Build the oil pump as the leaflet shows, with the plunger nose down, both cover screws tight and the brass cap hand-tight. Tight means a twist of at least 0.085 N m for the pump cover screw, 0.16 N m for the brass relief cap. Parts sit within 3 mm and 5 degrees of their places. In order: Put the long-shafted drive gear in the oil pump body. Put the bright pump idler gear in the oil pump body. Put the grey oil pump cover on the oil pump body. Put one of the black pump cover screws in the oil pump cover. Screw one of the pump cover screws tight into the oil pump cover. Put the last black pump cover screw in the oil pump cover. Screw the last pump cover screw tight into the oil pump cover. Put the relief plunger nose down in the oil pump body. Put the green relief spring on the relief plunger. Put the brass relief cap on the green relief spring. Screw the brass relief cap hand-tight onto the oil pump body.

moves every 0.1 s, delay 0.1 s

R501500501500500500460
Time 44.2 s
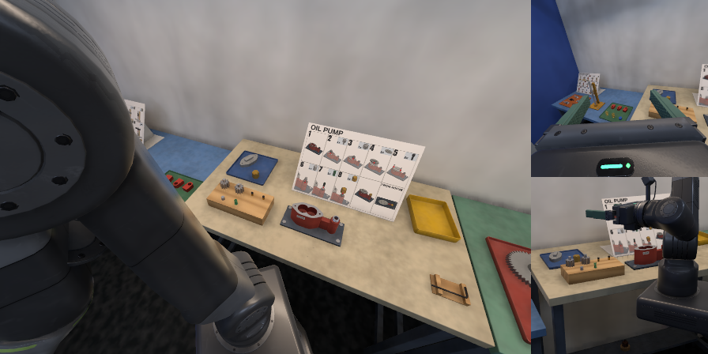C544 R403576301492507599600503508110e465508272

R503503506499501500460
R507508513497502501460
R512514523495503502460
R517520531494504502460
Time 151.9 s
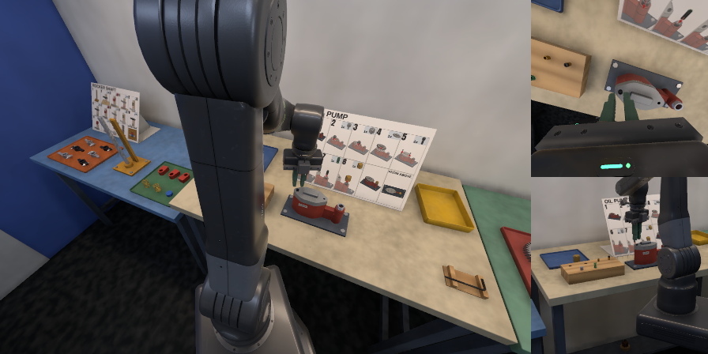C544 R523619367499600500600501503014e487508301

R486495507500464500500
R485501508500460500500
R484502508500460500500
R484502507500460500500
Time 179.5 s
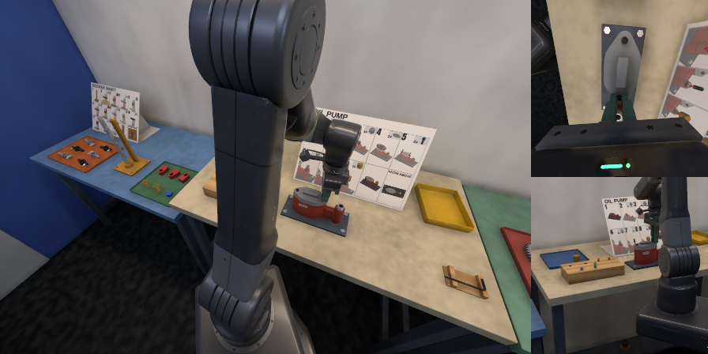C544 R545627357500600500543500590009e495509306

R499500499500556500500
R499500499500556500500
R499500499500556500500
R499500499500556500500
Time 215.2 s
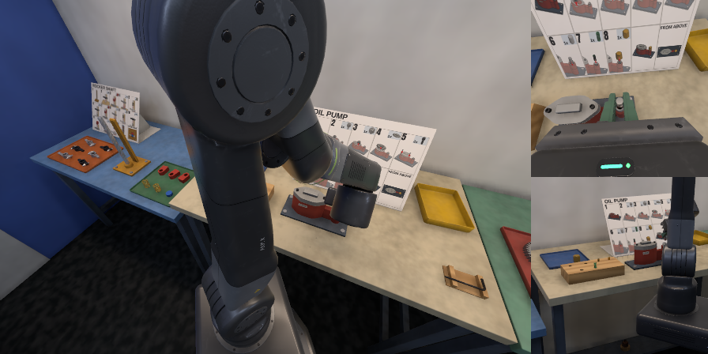C544 R559622353530567568591500460012e490507289

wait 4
R499499501
hold
hold
R499500500
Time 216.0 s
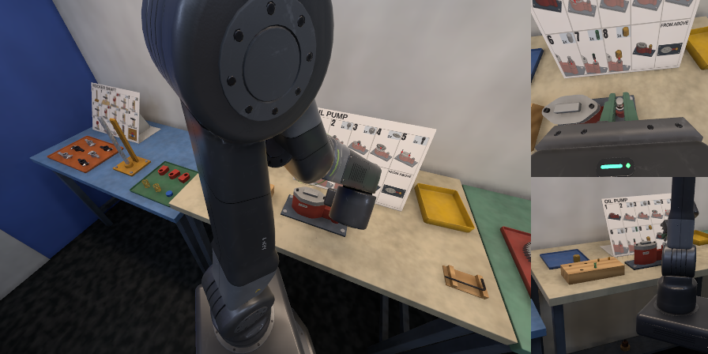C544 R558623353530567567591500459012e491507289

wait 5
R499501500
R498503500
R499504500
R499503500
R499503500
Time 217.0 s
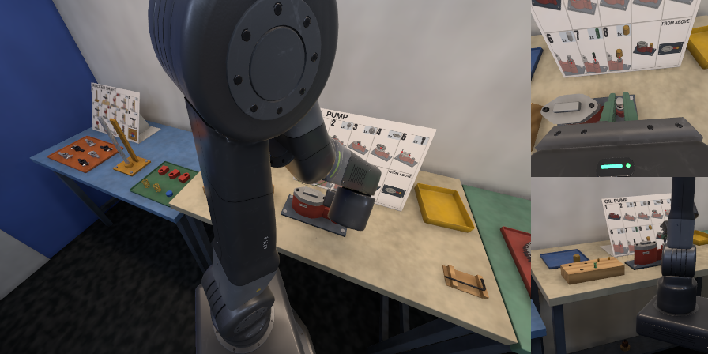C544 R558624353530567567591500459012e492507290

R499503500
R499503500
R499503500
R499504500
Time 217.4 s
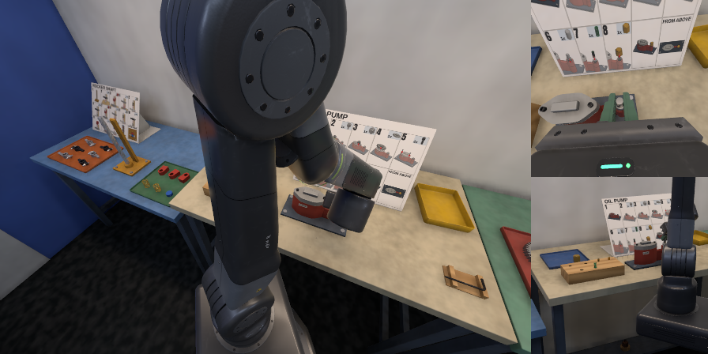C544 R558625353530567567591500459012e493507291

R499504500
R499504500
R499504500
R499503500
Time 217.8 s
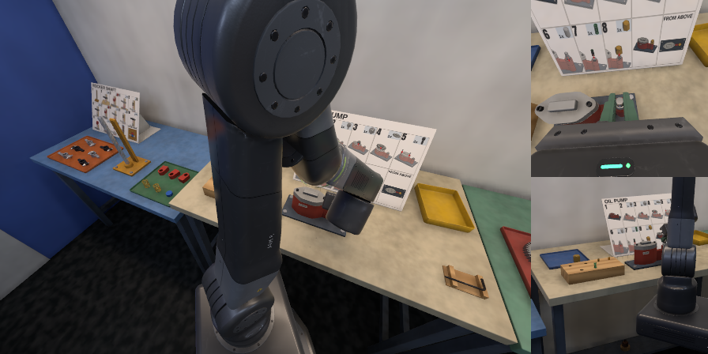C544 R558627354530567567591500459012e495507292

hold
R499500500
hold
hold
R499500500499500500516
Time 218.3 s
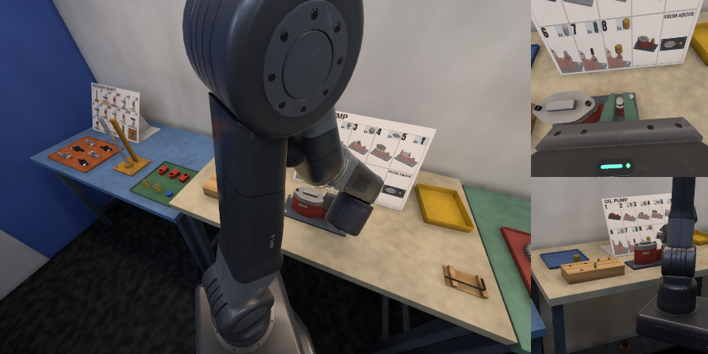C544 R558628354530567567591500459012e496508292

hold
R499500500500500500500
hold
hold
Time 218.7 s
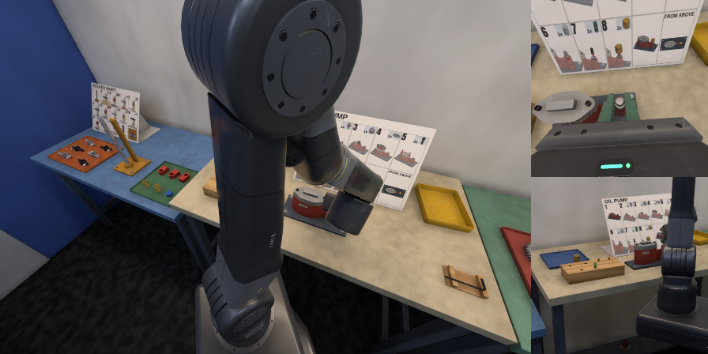C544 R558628354530568567591500459028e496507292

hold
hold
hold
R497492495
R494484490500499500500
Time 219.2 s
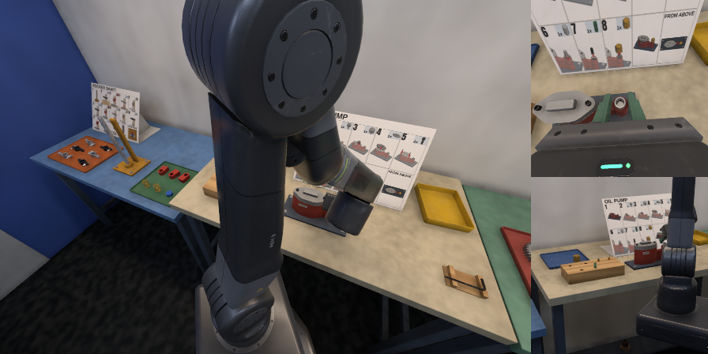C544 R558627353530568567591500459028e494507291

R485479487500497500500
R477479489500495500500
R466486497500491500500
R458496506500487500500
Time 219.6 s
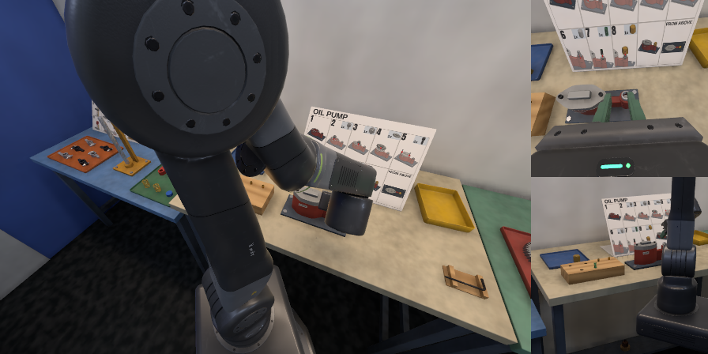C544 R551619349526568569593500464028e484506285

R455502511500484500500
R454504512500483500500
R454505513500484500500
R454506513500484500500
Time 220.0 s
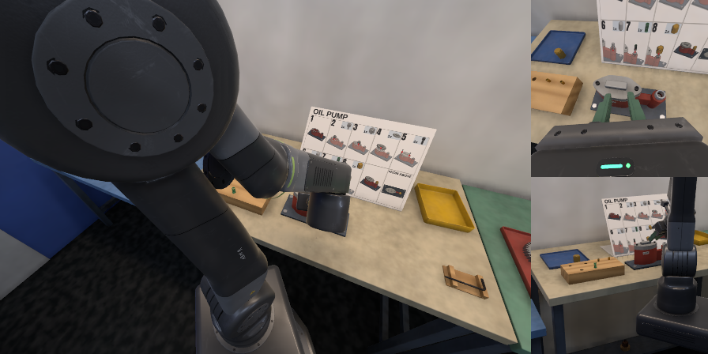C544 R529620354508568573599500489028e476506279

R453506512500483500500
R453505512500483500500
R453505512500484501500
R454505512500484501500
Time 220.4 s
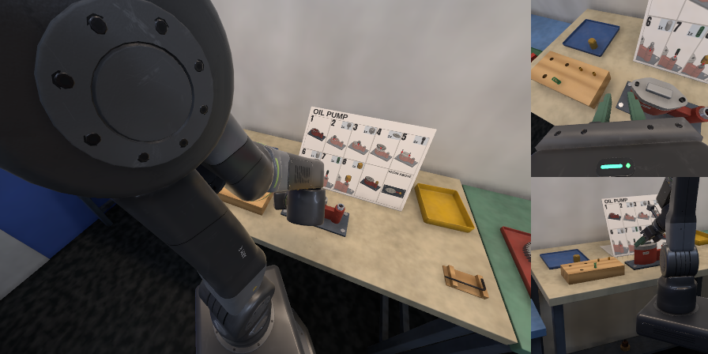C544 R512623358493568573599499510028e476507277

R454505512500483500500
R453505512500483500500
R453506511500484501500
R455506511500484501500
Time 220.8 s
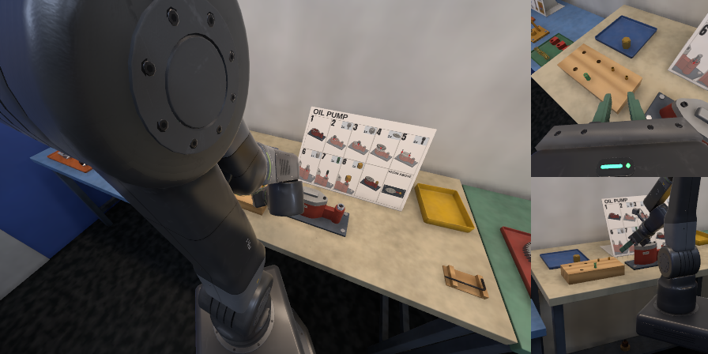C544 R492625363476568569594499533028e479506277

R458505510500485501500
R462504509500486501500
R472503507500490500500
R482502505500493500500
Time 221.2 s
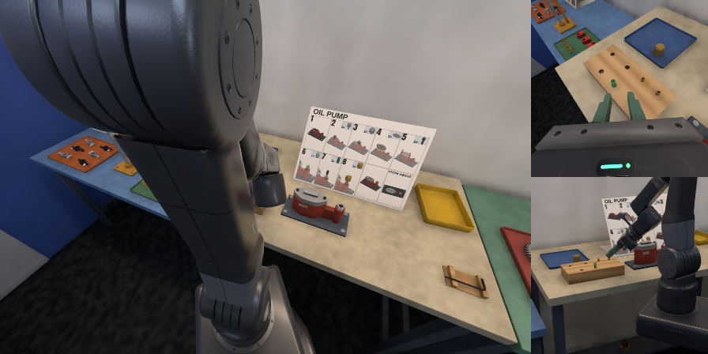C544 R475627366462568562585500552028e482506283

R491500502
hold
hold
hold
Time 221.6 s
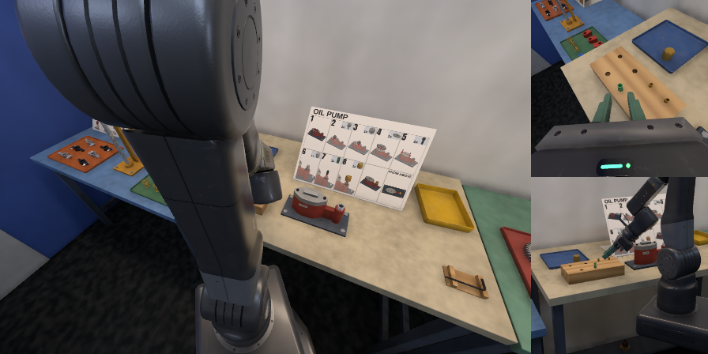C544 R472627367459568561583500556028e482506285

hold
hold
hold
R501500500
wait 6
R497505504
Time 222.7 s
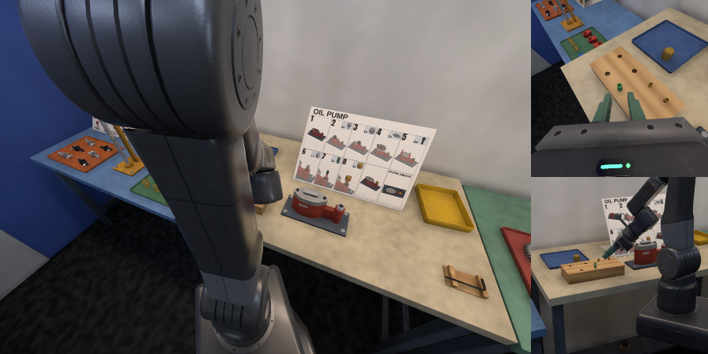C544 R472628367459568561583500556028e482506286

R494509509
R492512512
R492512513
R492511512501500500500
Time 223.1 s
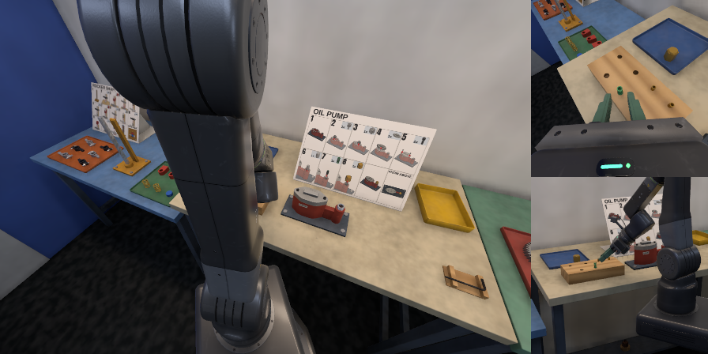C544 R470632371459568561583500556028e484507293

R493510511
R494509509
R495508507
R495506505
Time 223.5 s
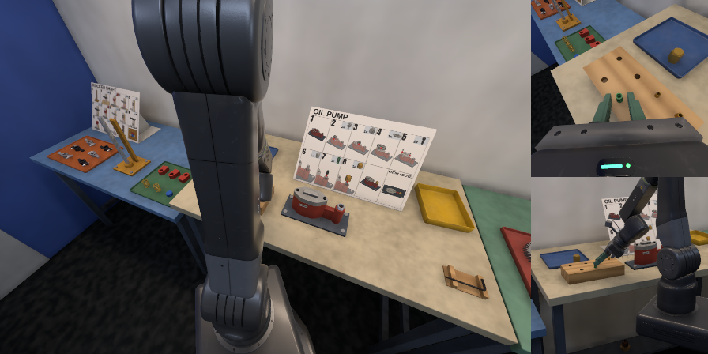C544 R467636376459568561583500556028e485509306

R496504505
R498502503
hold
hold
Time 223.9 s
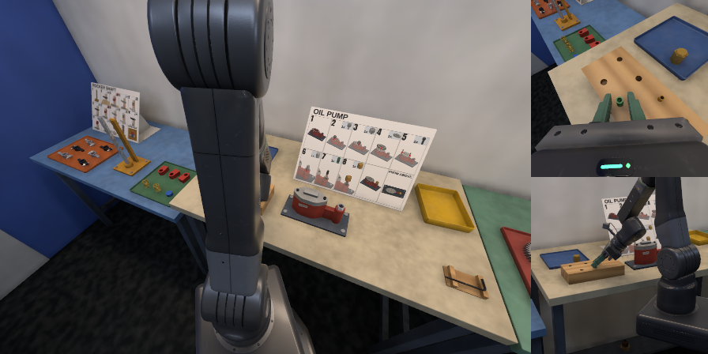C544 R466638377459568561583500556028e485509309

hold
hold
R500500500500500500472
hold
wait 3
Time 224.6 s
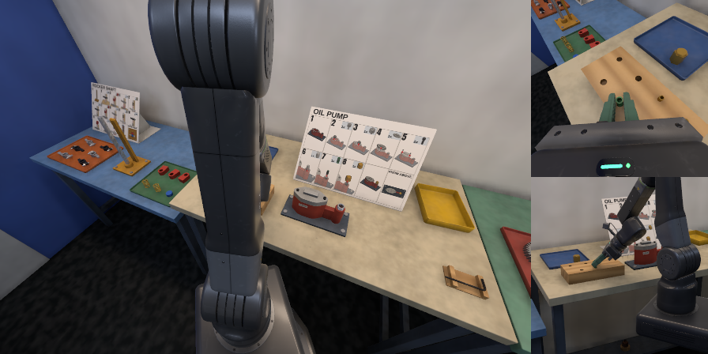C544 R466638377459568561583500556011e486509309

hold
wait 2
R500491499
R501481499
R504469498500502500500
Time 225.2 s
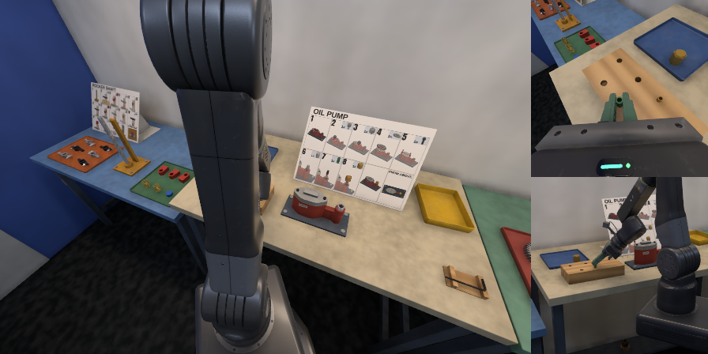C544 R466634377459568561583500556011e484508303

R510463497500504500500
R524466494500508500500
R539474491500512500500
R550485488500516500500
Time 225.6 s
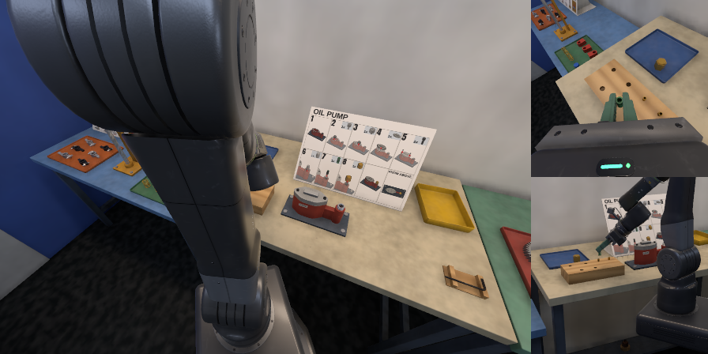C544 R476620375466568565588500547011e482506280

R556494486500518499500
R558498486500519499500
R558499486500519500500
R559499485500519500500
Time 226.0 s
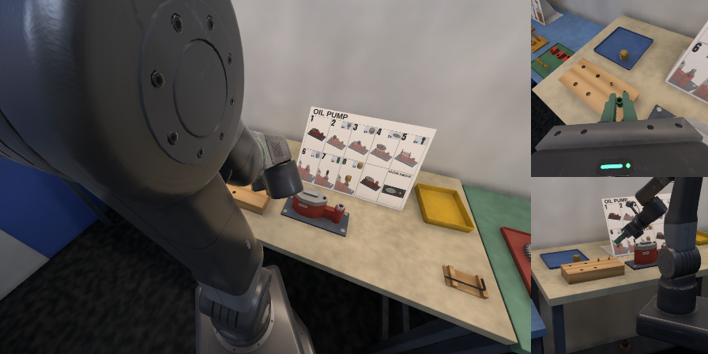C544 R497618370481567572597500525011e479507274

R559499485499519499500
R559499485499519499500
R559499485500519500500
R559499485500519500500
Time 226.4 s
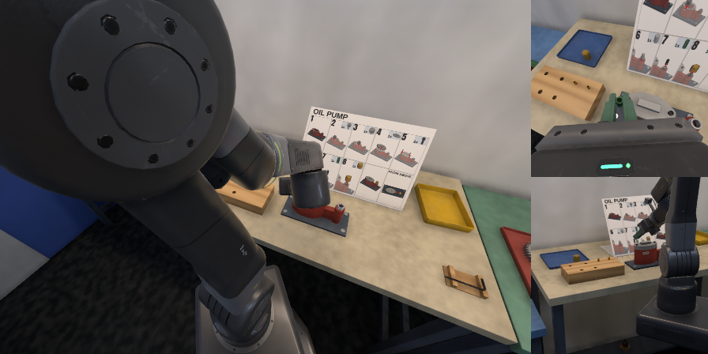C544 R522617363501568574600500498011e476507276

R559499484499519499500
R558500484499519499500
R555501485500518500500
R544508487500514500500
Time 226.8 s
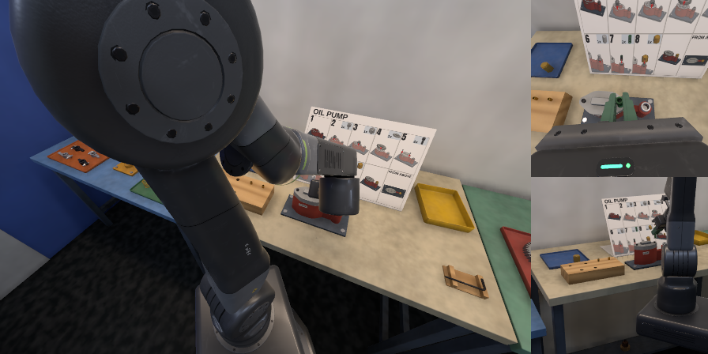C544 R547616357521568571596500472011e480506282

R531514491500511500500
R517516496
R506513498500502499500
R500508499
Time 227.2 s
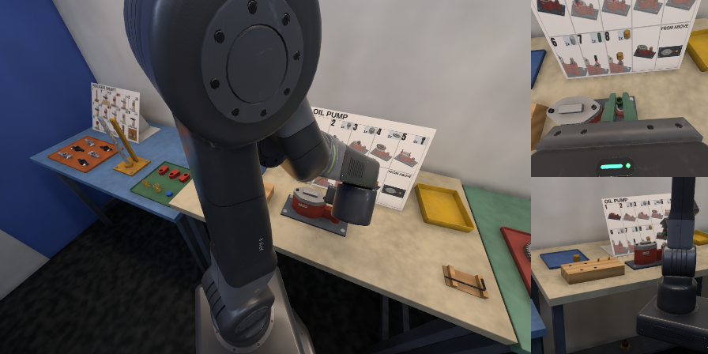C544 R559622353530567568591500460011e490507289

hold
R499500500
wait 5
R498500501
hold
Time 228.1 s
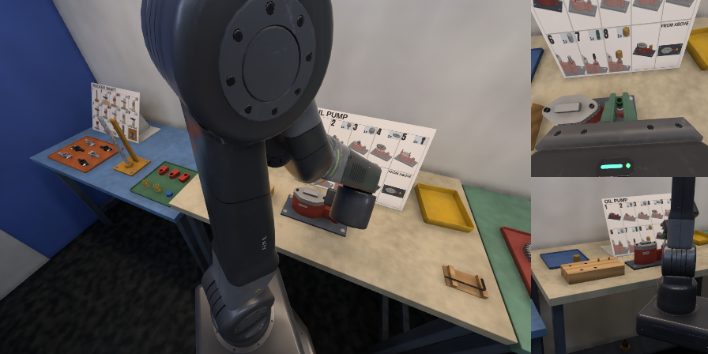C544 R558623354530567568591500460011e491507289

R499499500
hold
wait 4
R499501500
R499502500
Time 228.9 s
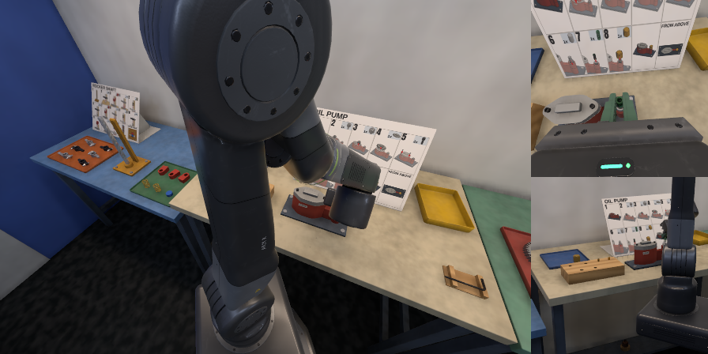C544 R558622354530567568591500459011e491507289

R499503500
R499503500
R499503500
R499503500
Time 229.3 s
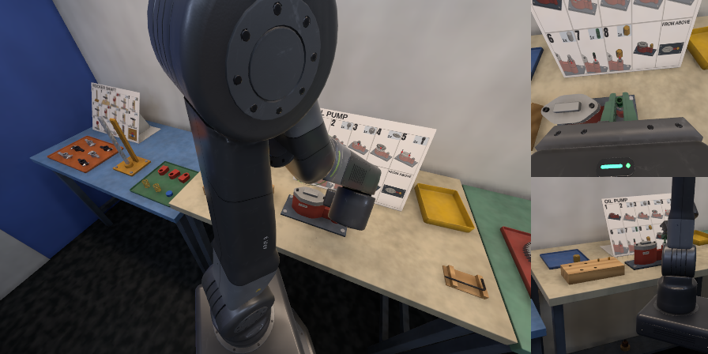C544 R558624354530567568591500459011e492507290

R500503500
R500504500
R499505500
R499505500
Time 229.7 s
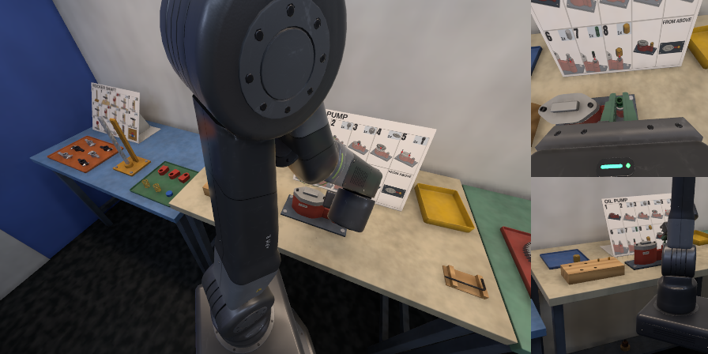C544 R558625354530567567591500460011e494507291

R499505500
R499505500
R499504500
hold
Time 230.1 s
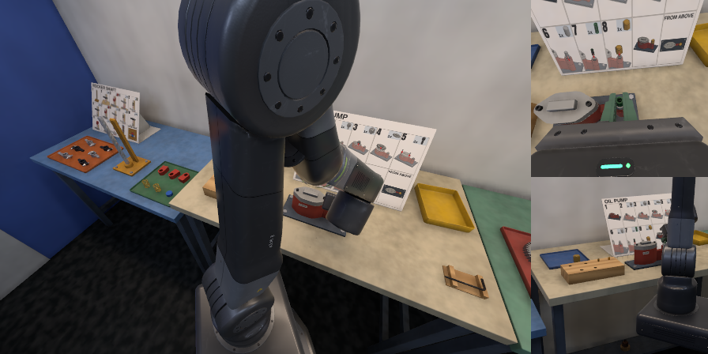C544 R558628354530567567591500459011e497507292

hold
R499500500499500500517
hold
hold
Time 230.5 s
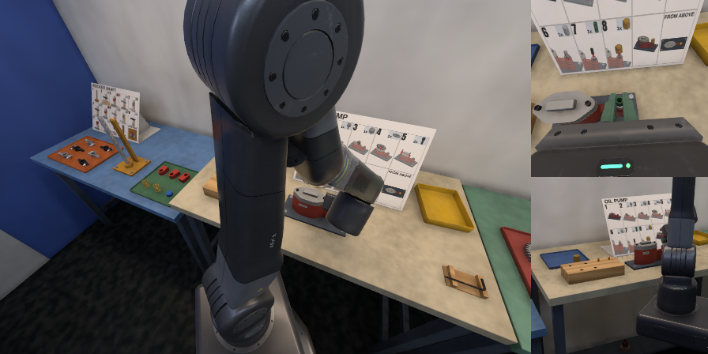C544 R558628354530568567591500459011e496508293

hold
hold
hold
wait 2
R497492495500500500526
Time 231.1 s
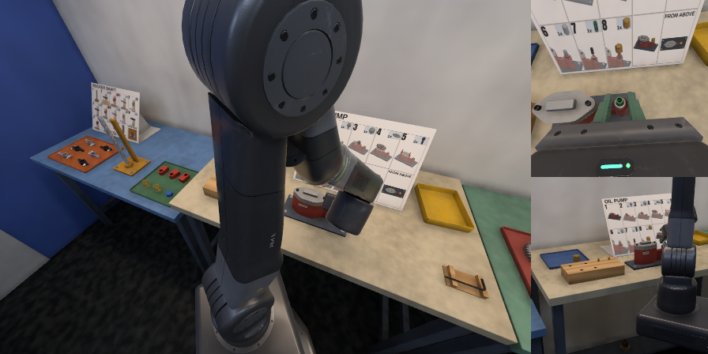C544 R558628354530568567591500459028e496507293

R493484491
R485477493500497500500
R476475502500493500500
R467482519501489500500
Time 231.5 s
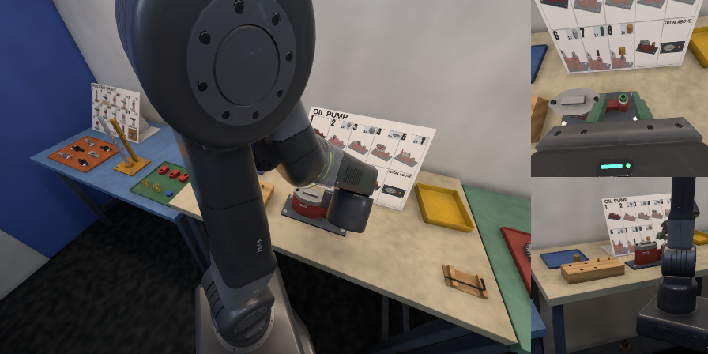C544 R552619352527568569593500464054e484506285

R461492535501485500500
R459498544501483500500
R459501546501482500500
R459504545501482500500
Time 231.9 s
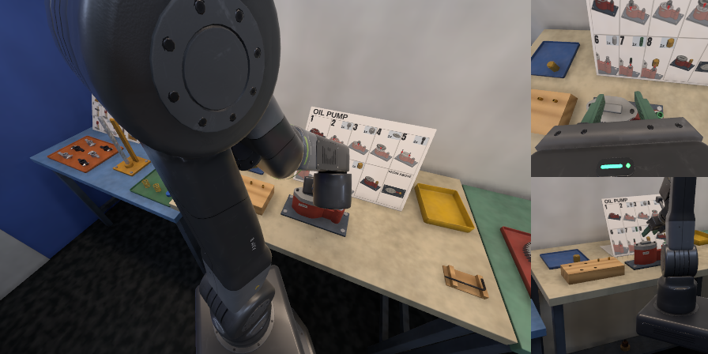C544 R538617366513567573599500483054e482506284

R460507543501483500500
R461509542501484500500
R462512540501484501500
R463514538501484501500
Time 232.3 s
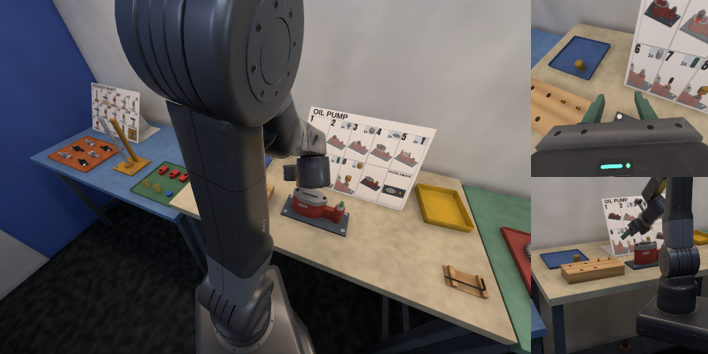C544 R519622386492567574599500511054e489507297

R465515537501485501500
R466515536501485500500
R467516535501486500500
R467516534501486501500
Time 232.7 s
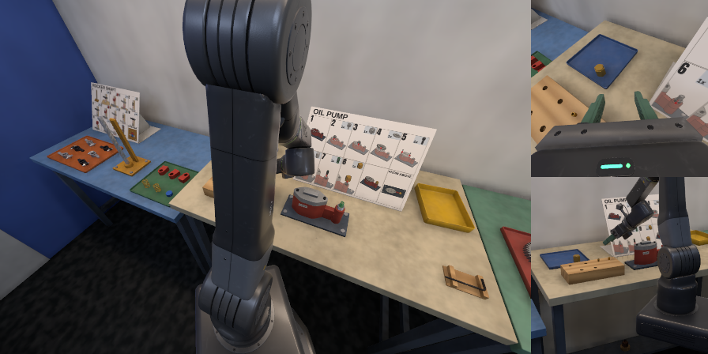C544 R504628401476566571595500532054e494511313

R468516533501487501500
R472516530501488500500
R475514526501489500500
R482511518501492501500
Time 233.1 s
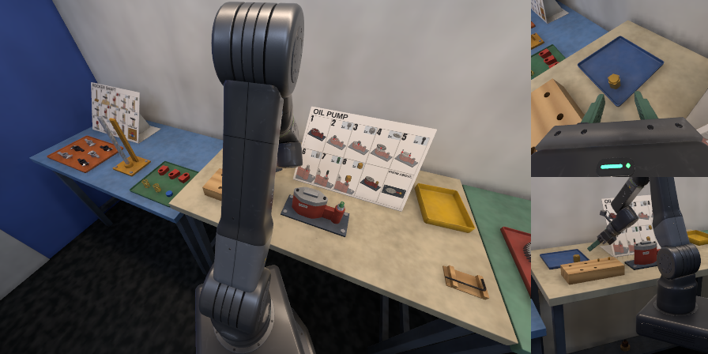C544 R493634413465566567589500546054e495515325

R488507511501495501500
hold
hold
R500499499
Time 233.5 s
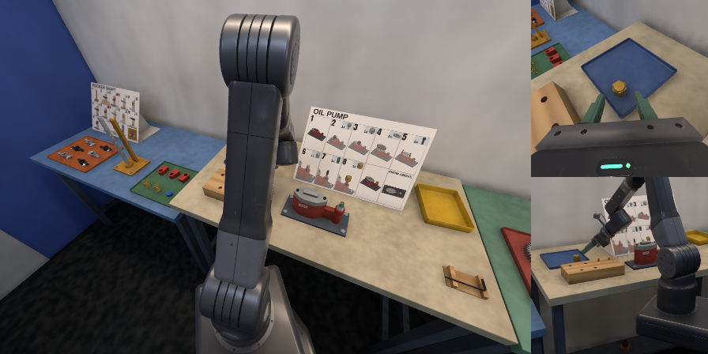C544 R489637417460565565585500552054e495519332

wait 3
R500499499
R500498498
hold
R500499499
hold
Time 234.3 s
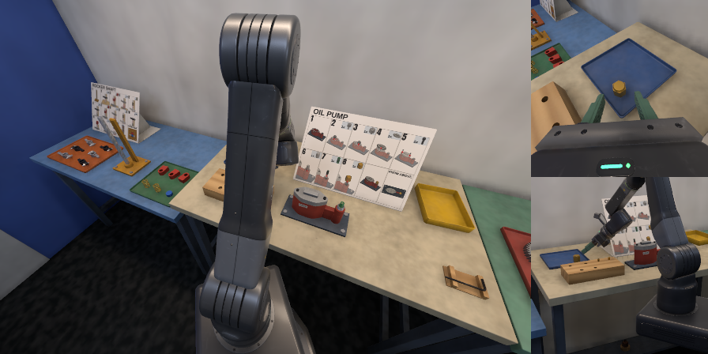C544 R489637417460565565585500552054e495518332

hold
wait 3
R496505504500499500500
R493511510500498499500
R491514513
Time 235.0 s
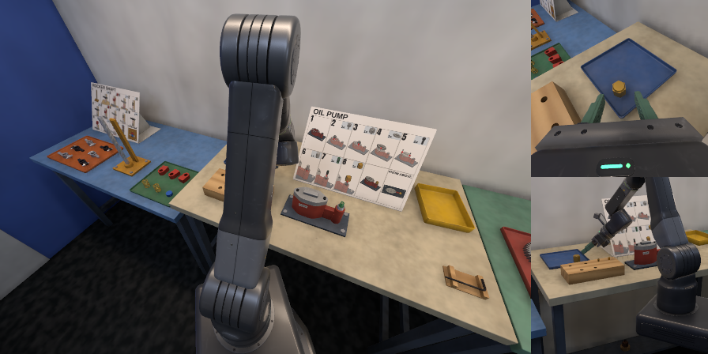C544 R488638419460565565585500553054e495520335

R490513513500499500500
R491512512
R493510510
R494507507
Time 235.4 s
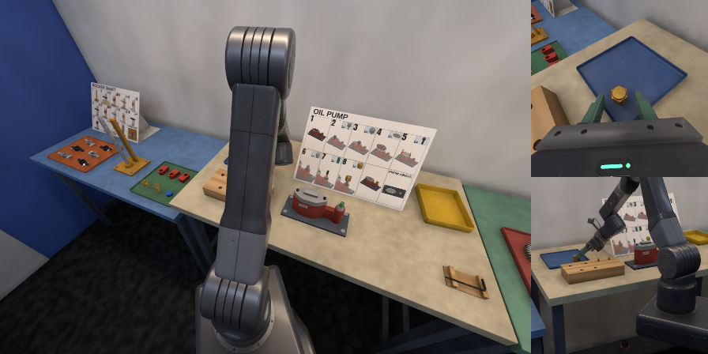C544 R485644424459565564584500554054e495523341

R495505505
R497503503
hold
hold
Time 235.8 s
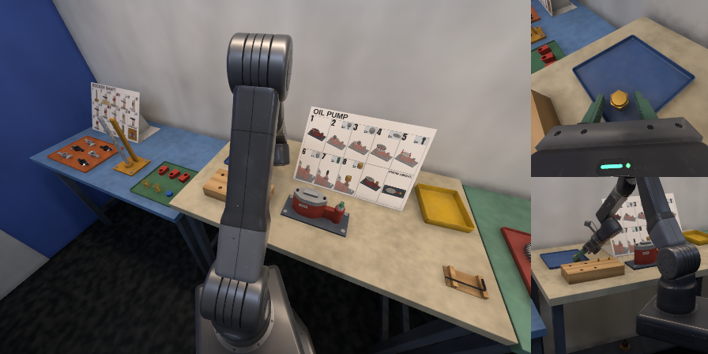C544 R483646427459565564584500554054e495526344

hold
R499499499500499500460
R499499499500499500460
R500499499501500500460
R500499498501500500460
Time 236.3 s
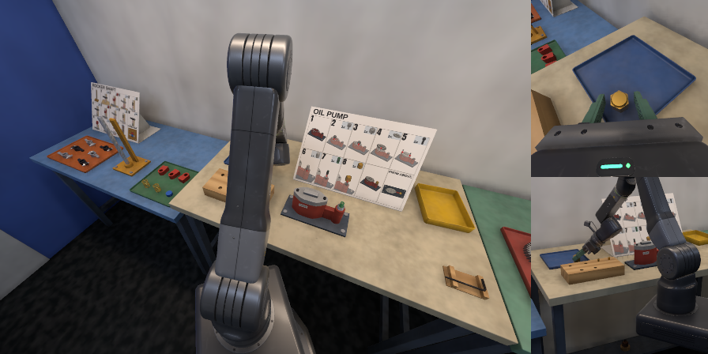C544 R483646427458565564584500555031e495526344

R500499498500500500500
hold
hold
hold
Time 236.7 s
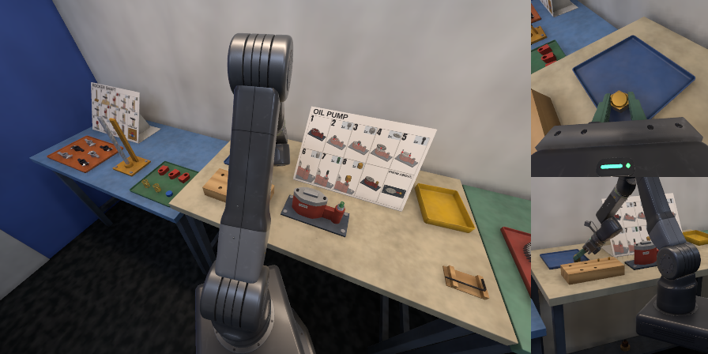C544 R483646426458565564584500555030e495526344

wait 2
R499491499
R500481499
R503469495500502500500
R508462491500504500500
R517462482500506500500
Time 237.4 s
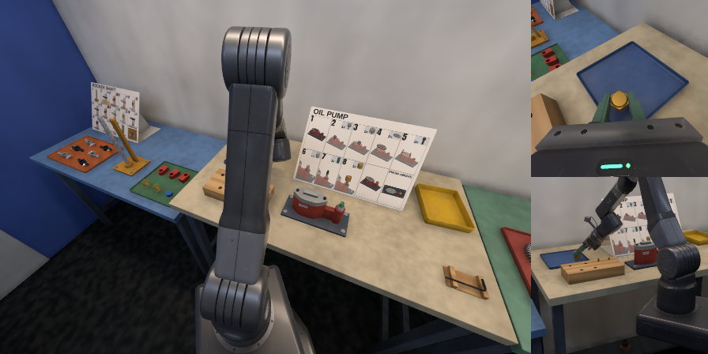C544 R484637425460565565585500553030e492520334

R526467474500509500500
R533474468501513500500
R536480464500515499500
R538484461500515499500
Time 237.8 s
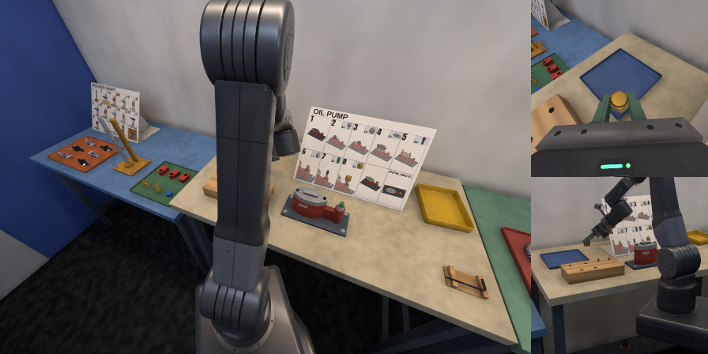C544 R494625416468564569591500542030e492513321

R539485461500515500500
R540487460500515500500
R540489460500515500500
R540491460500516500500
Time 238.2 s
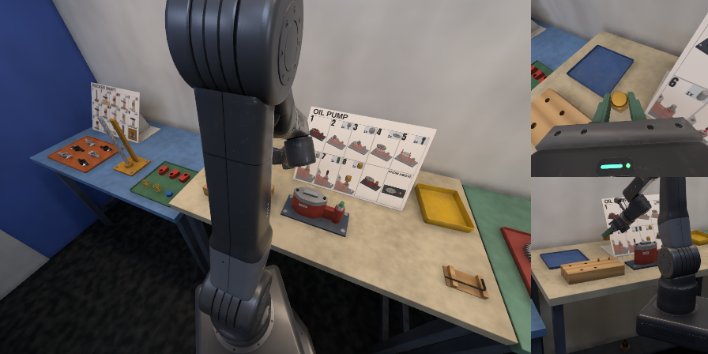C544 R513618398486564575598500518030e490508300

R540493459499516500500
R541495459499516499500
R541497459500516499500
R541499459500516499500
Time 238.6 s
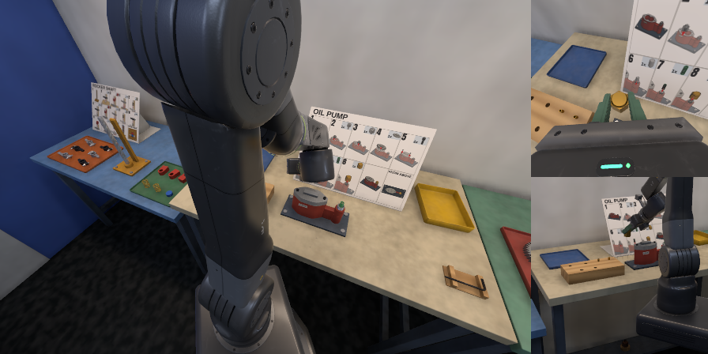C544 R528615383502565576600500498030e487507291

R541501458499516500500
R541502459499516500500
R539502461500515500500
R533503467500513499500
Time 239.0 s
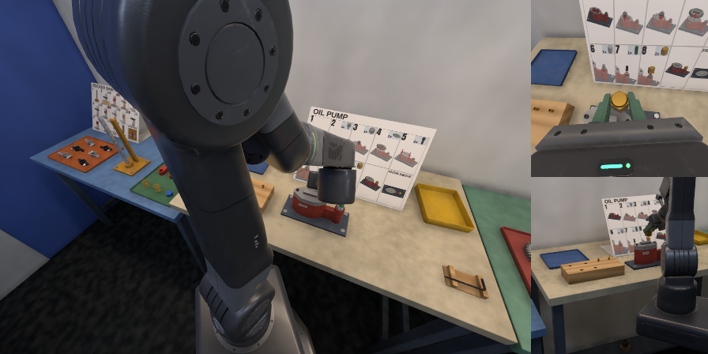C544 R546615365519565574597500475030e484506286

R526505474499510499500
R516507484499507500500
R508508492
R502505497
